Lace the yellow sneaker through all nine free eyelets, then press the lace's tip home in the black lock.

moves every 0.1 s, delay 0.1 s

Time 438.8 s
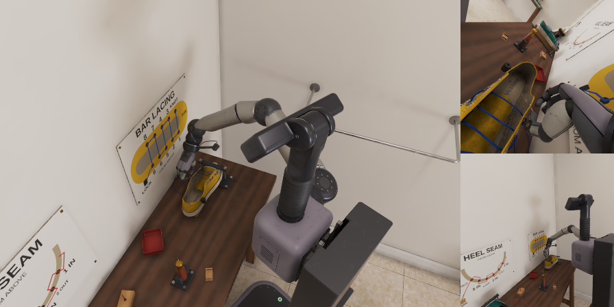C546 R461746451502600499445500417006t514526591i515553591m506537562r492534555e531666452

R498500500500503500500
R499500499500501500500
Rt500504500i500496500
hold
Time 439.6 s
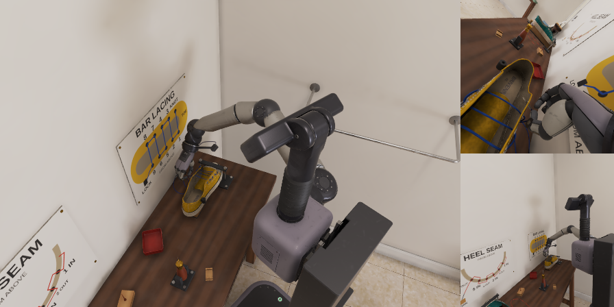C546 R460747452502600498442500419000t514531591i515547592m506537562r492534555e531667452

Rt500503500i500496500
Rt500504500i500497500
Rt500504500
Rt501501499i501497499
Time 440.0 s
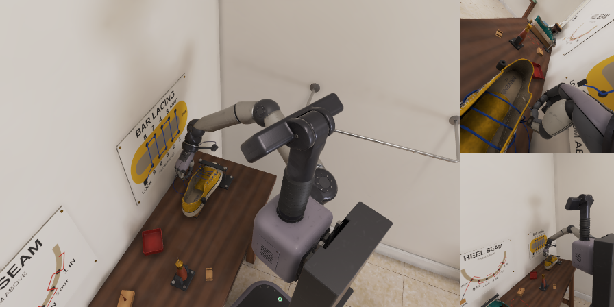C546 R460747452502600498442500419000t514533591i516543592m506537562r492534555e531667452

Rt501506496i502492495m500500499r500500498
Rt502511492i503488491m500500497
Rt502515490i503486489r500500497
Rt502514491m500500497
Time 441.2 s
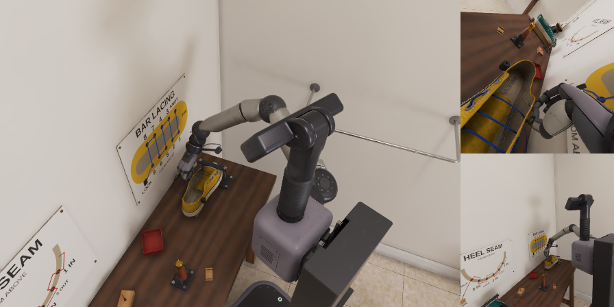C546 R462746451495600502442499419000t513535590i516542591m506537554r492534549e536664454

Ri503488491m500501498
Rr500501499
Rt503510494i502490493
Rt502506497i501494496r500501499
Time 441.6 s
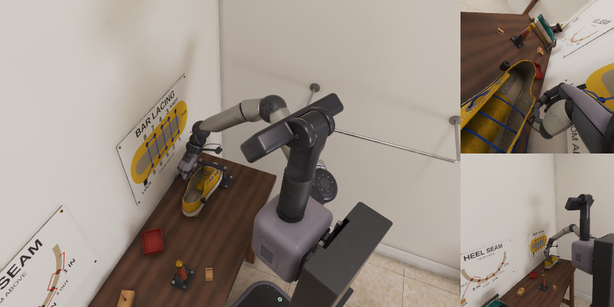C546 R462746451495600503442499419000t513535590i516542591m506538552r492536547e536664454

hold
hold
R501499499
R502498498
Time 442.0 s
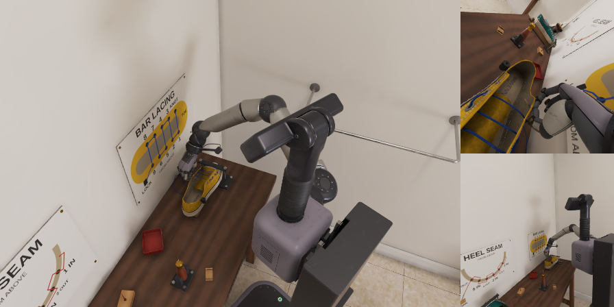C546 R462746451495600503442499419000t514535590i518541591m506538552r492536547e536664454

hold
hold
R501498499
hold
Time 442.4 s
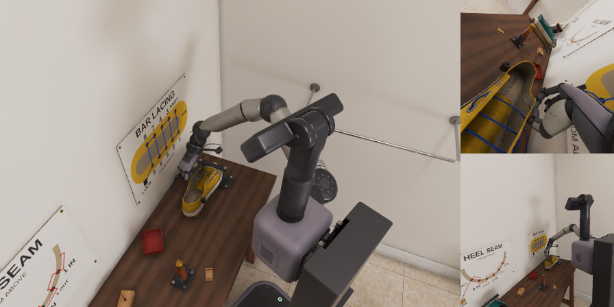C546 R462746451495600503442499419000t514535590i518542591m506538552r492536547e536664454

hold
hold
Ri499493495
Rt502503498i499496497m500499503r500499502
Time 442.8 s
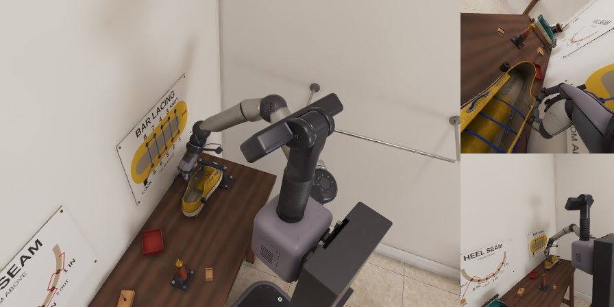C546 R462746451495600503442499419000t514535590i518542591m506538552r492536547e536663454

Rt501497500i498503499m500498506r500499504
Rt501493500i498510500m500499506r500497506
Rt501493501m500499506r500498506
Ri498507501m499500505r500499505
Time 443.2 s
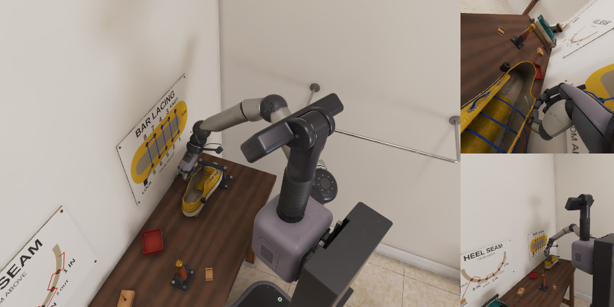C546 R462746451495600503442499419000t514530590i516549591m506536559r492533552e536663454

hold
hold
Rt500499500m500501501
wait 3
R500499499
R500495499e499495497
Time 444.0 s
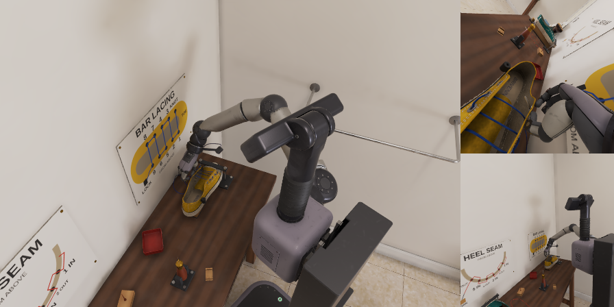C546 R462746451495600503442499419005t515527591i515552592m505537562r492534555e536663454

R500490499
R500484499
R501482499500500502500
R505485499501498508500
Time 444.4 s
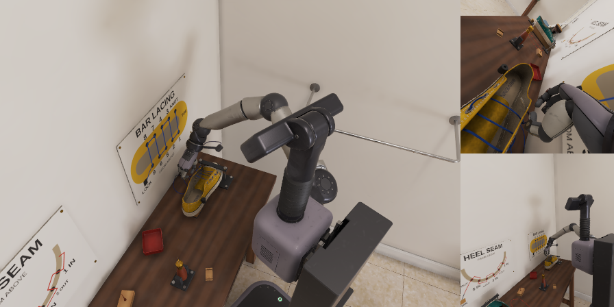C546 R462741451495600503442499419005t515527591i515552592m505537562r492534555e537660452

R510490498501497515500
R514494498502496519500
R516497498502495521500
R513498498502496517500
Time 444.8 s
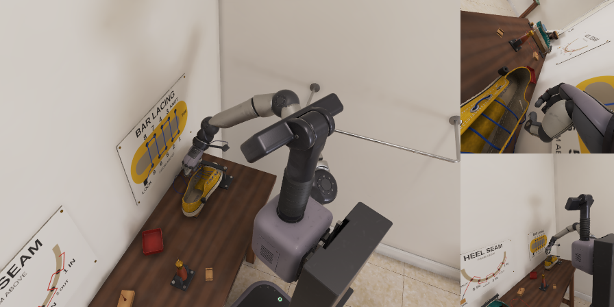C546 R466739451475597504447489416005t515527591i515552592m505537562r492534555e549661457

R508499498501497513500
R504500498
hold
hold
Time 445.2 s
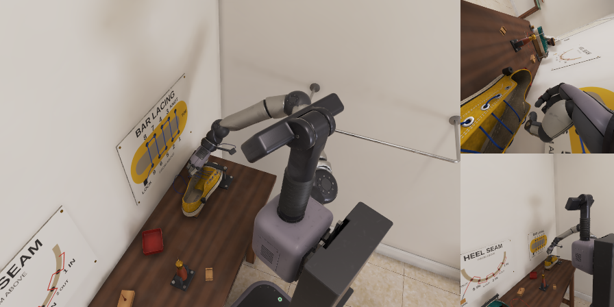C546 R468739450464593504451484414005t515527591i515552592m505537562r492534555e556664460

R500499499
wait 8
R499501498499500495500
R498502496498501489500
R496503494498501482500
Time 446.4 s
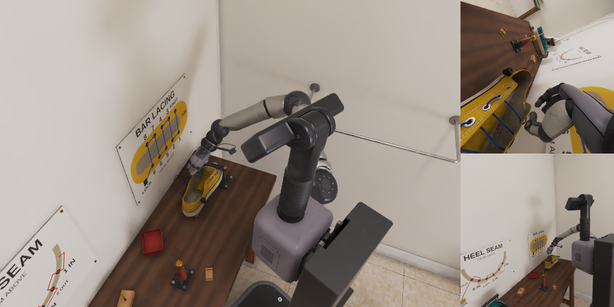C546 R468739450469595503450486415005t515527591i515552592m505537562r492534555e554663459

R496505493497501477500
R496506493497501475500
R496507494497501477500
R497510496498501484500
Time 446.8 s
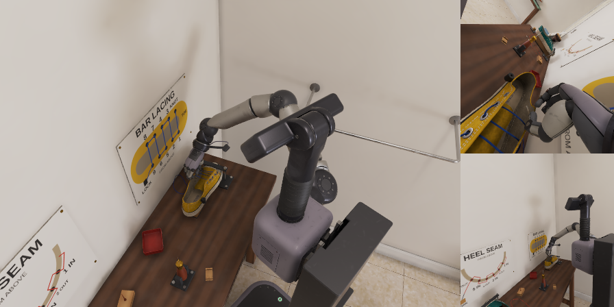C546 R467741448496600499446497416005t515527591i515552592m505537562r492534555e540660453

R499512497499500491500
R500511499
R501508500500500499500t500504500i501495500
Rt500505500
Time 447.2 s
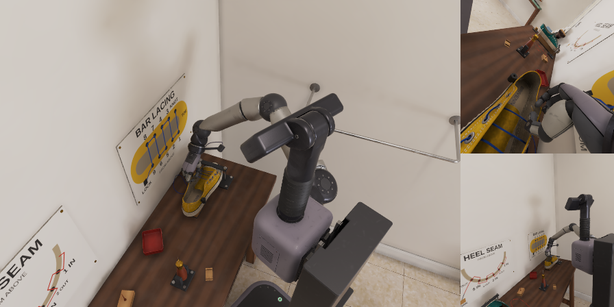C546 R467745448504600498446500416004t515527591i515551592m505537562r492534555e535662452

R500501500t500505500i501495500
Ri500495500
Rt500503500i500495499
Rt500503500
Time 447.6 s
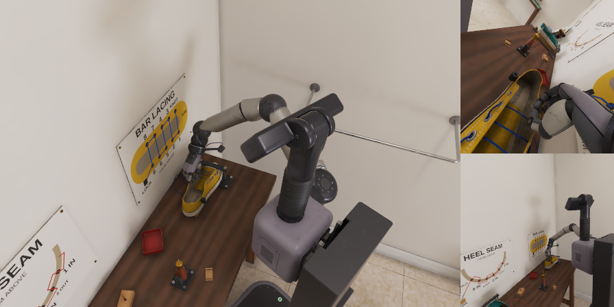C546 R467746448504600498446500416000t515532591i516545592m505537562r492534555e535662453

Rt500499500i500499500
Rt501508495i502492495m500500499r500500499
Rt503516488i504484487m500500497r500500498
Rt504522482i505480481
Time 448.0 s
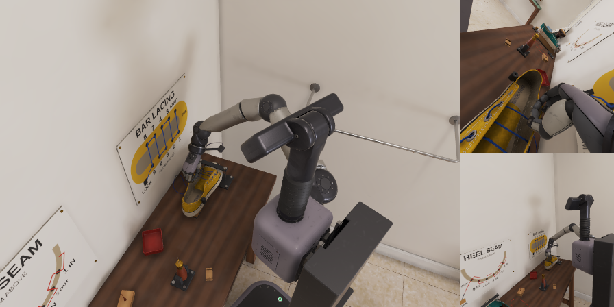C546 R467746448504600498446500416000t515534590i516543591m505537561r492534555e535662453

Rt503518486i504482485m500500497r500500497
Rt503517489i504483488m500500497
Rt503514491i503486490r500500498
Rt502512493i502488492m500500497r500500498
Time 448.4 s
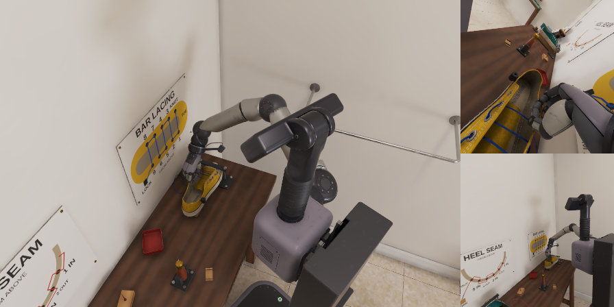C546 R467746448504600498446500416000t514534590i516543592m505537558r492534552e535662453

Rt502509494i502491494r500501498
Rt502506496i501494496m500500499r500501499
Rt501503498i500497498m500500501r500501501
hold
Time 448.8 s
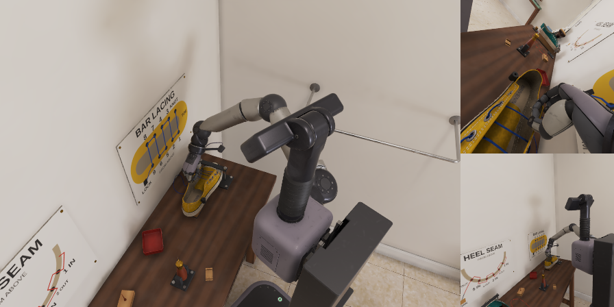C546 R467746448504600498446500416000t514533590i516543592m505537556r492535550e535662453

Rm500500503r500500502
hold
hold
Rt501502499i500498499m499500500
R500499499t500500501i500499500m500500499r500500499
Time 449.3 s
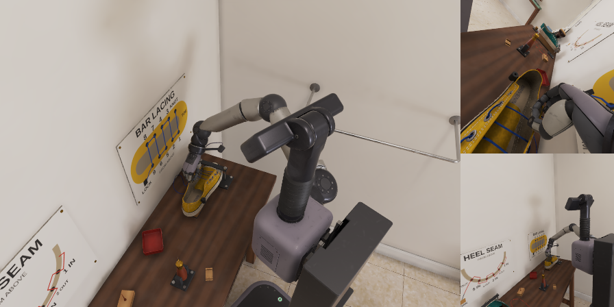C546 R467746448504600498446500416000t514533590i516543592m505537559r492535552e535662453

Rt500498500i500501500
R500498499t500497500i500503500
Rt500496499i500504499
Rt500494500i499508500m500500501r500500501
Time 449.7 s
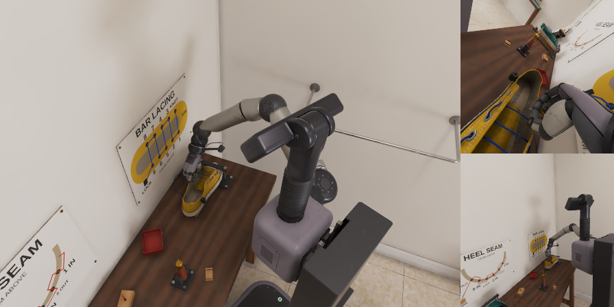C546 R467746448504600498446500416000t514530590i516545592m505537558r492535551e535662453

Rt500497500m500500502r500500503
Rm500499503r500499503
Rr500499503
Rm500500502
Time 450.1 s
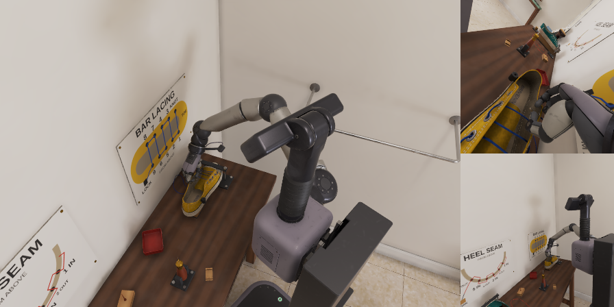C546 R467746448504600498446500416004t514527590i515552592m505536560r492534554e535662453

hold
Rm500501501
hold
Rm500500501
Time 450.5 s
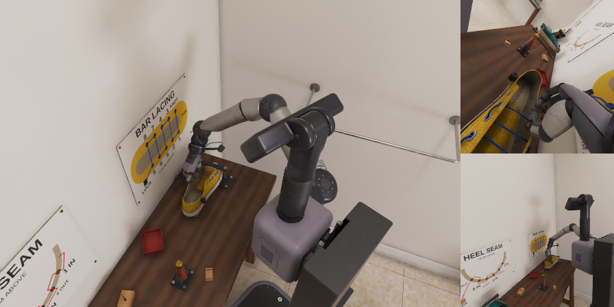C546 R467746448504600498446500416004t514527590i515552592m505536562r492533555e535662453

Rt501504500i501495500
hold
Ri500495500
Rt500503500i500495499
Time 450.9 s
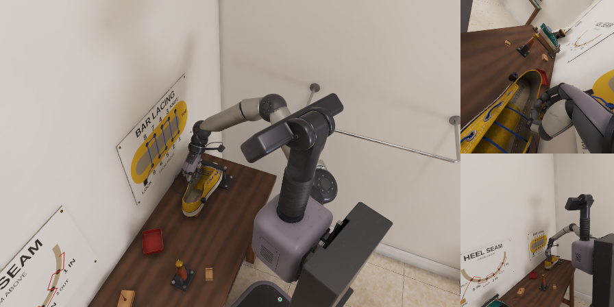C546 R467746448504600498446500416000t515531590i516548592m505536562r492533555e535662453

Ri500495499
Rt500503500
Rt500503500
Rt501503498i501497498
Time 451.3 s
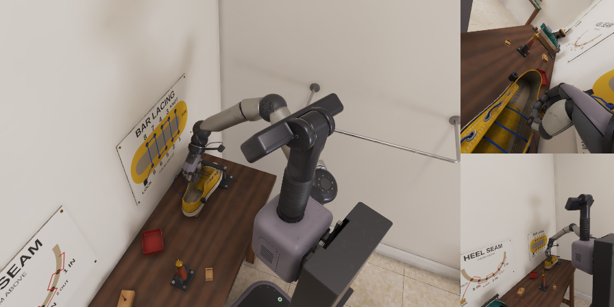C546 R467746448504600498446500416000t515533591i516544592m505536562r492533555e535662453

Rt502512492i503488491m500500498r500501498
Rt504519485i505481484m500500497r500500497
Rt504522483i505479482
Ri506479481m500500497r500500498
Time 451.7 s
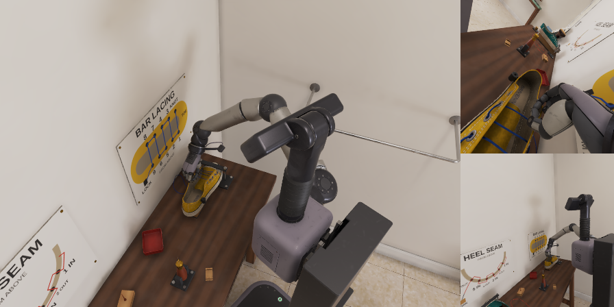C546 R467746448504600498446500416000t515533591i516544592m506536560r492534553e535662453

Rt504523482m500500497r500500498
Rr500500498
Rm500500497r500500498
hold
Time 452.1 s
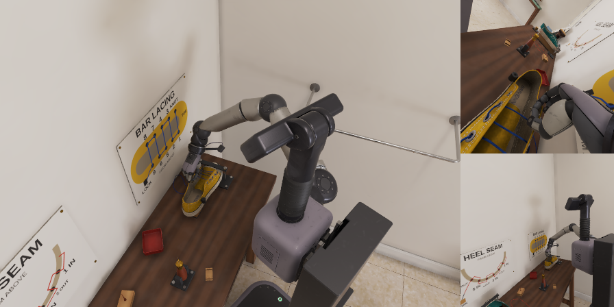C546 R467746448504600498446500416000t515533591i516544592m506536556r492534550e535662453

Rm500500497r500500498
hold
hold
Rm500501499r500501499
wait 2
R504500497
R508500495m500501499r500501499
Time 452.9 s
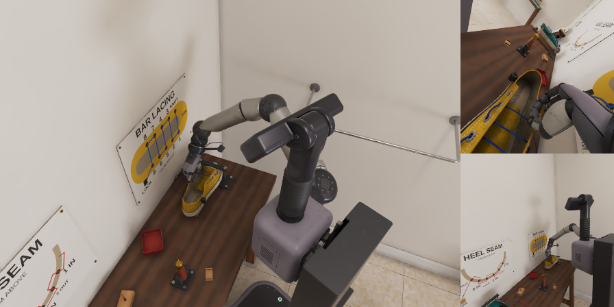C546 R467746448504600498446500416000t515533591i516544592m506537553r492535548e535662453

R512499493499499497500
R513496494496499492500
R512492494489499484500
R510488496483500478500
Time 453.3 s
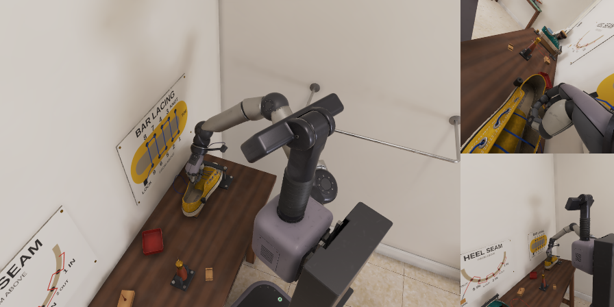C546 R472745446512599493447501415000t515533591i516543592m506538552r492536547e535661452

R506485498479501474500
R504483499477502473500
R507478499476503475500
R512471499477504479500
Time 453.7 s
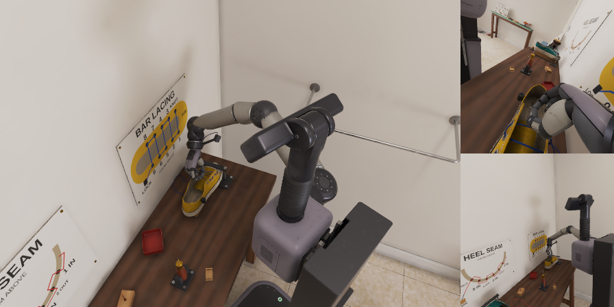C546 R475739445541585467444495417000t515533591i516543592m506538552r492536547e527670451

R521461500479505484500
R528451500481506489500
R533445500483506492500
R535443500484505494500
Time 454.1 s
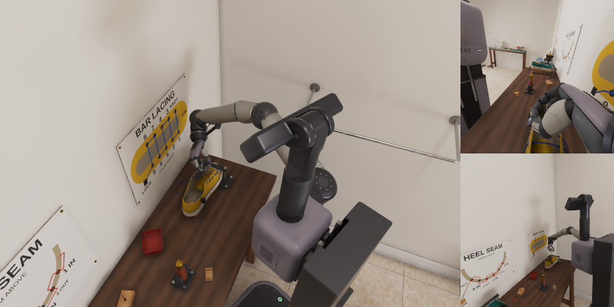C546 R484723444550568446437485424000t515533591i516543592m506538552r492536547e533668454

R535443500485505496500
R534443500486505497500
R534443499489504500500e542474500
R534444499491504502500e543475497
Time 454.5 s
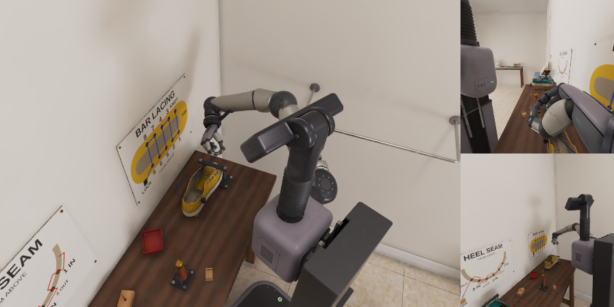C546 R496703445548556432432475431000t515533591i516543592m506538552r492536547e548659456

R531448498493503504500
R526456498495503505500
R519467498497502505500
R512478499498502504500
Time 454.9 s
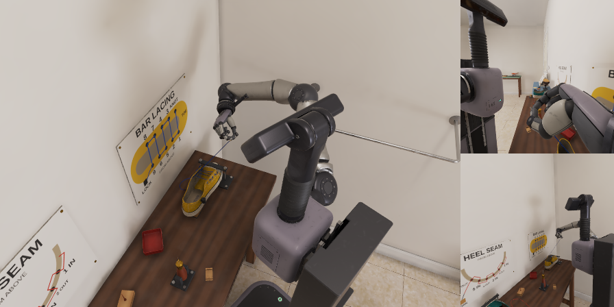C546 R505687444542554427431467436000t515533591i516543592m506538552r492536547e561653454

R506488499
hold
hold
hold
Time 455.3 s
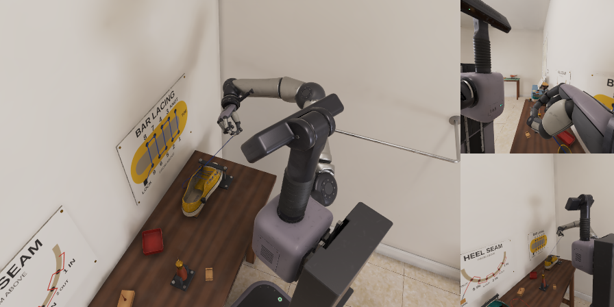C546 R507684444541554426431465437000t515533591i516543592m506538552r492536547e563652454

hold
R500508498502500501500
R500519498505501503500t503520484i505482485r499501500
R501537498510502506500t502518486i504484487
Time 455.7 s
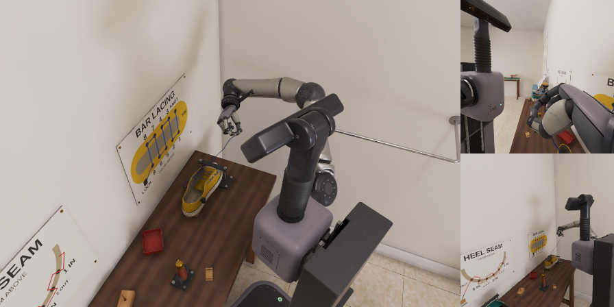C546 R507686444540556427431465436000t515533591i516543592m506538552r492536547e564653454

R502552498514502508500t502516488i504485489
R502562498517501511500t501515489i503487490
R502567497519499513500t501514490i503488491
R502568497521496514500t501513490i503488492
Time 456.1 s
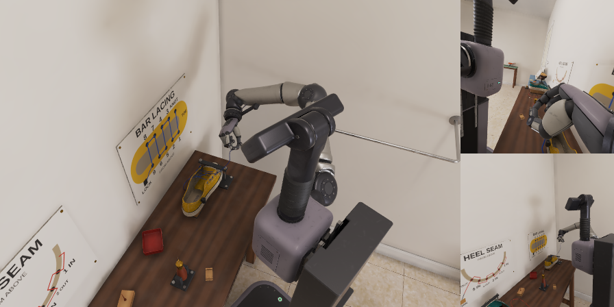C546 R507707444531572438434469431000t515533591i516543592m506538552r491537547e566656456

R502568496523493515500t501513491
R502567496524490516500t501512491i503489493
R503567495525487517500
R503568495525484518500
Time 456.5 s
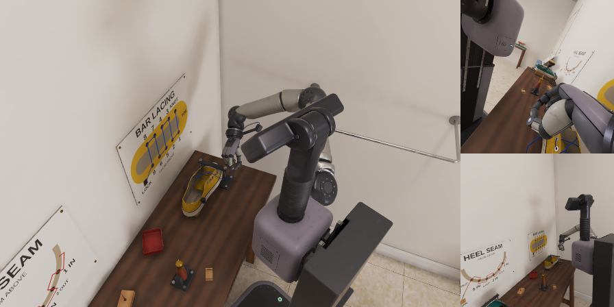C546 R508732444521591464448479417000t515533591i516543592m506538552r491537547e567660458

R503568495524482518500
R503564496522482518500i502490494
R503559496520483516500
R505551497514488511500t500512492
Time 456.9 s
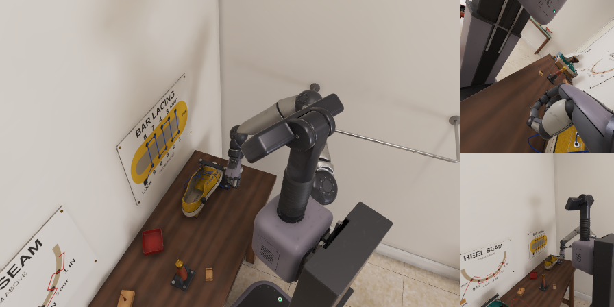C546 R509756444505600493470495405000t515533591i516543592m506538552r491537547e565665460

R507544497508493506500
R508538498503497503500
R507533498
R505525499
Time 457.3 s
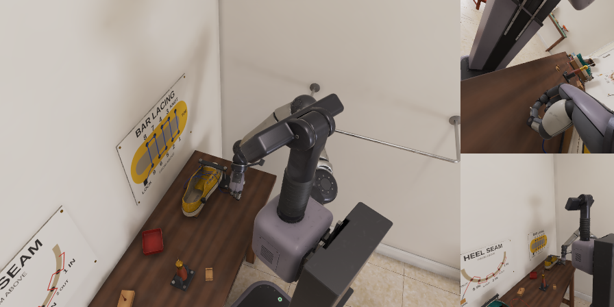C546 R511770443500600500476500403000t515533591i516543592m506538552r491537547e563672462

R502517499
R500509499
hold
hold
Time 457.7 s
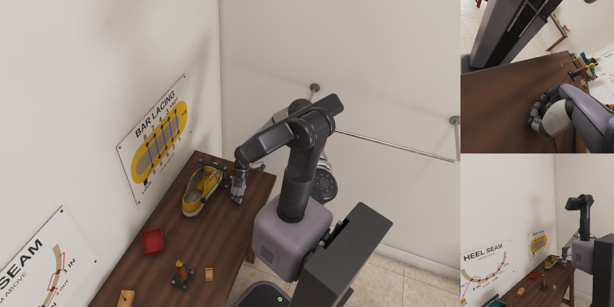C546 R511775443500600500476500403000t515533591i516543592m506538552r491537547e561675463

Rt500508494i501493496m500499501
Rt499505496i500496498m500499502r501499501
Rt499503498i500498499r500499501
Rt500501500i500499500m500501500
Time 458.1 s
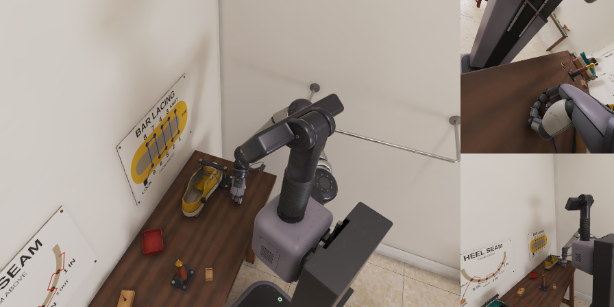C546 R511775443500600500476500403000t515532590i516543591m506537554r491536548e561675463

Rt500500501i500501500m500501499r499501499
Rt500498500i500502500r500501499
Rt500496500i499504500m500500499
Rt500495500i499505500
